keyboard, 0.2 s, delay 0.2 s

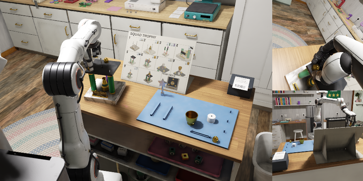R -284 674 1146, 0 100 0, -30 0 95, 18, tips 16 47 177, 35 84 178, 8 88 179, -14 60 80, -31 59 72. Base. Camera 1650, -3 59 80, 100 5 0

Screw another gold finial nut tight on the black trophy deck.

> z18 thumb 2 -3 0 index 0 6 0 middle 0 3 0 ring 0 -3 4 little 0 -2 5
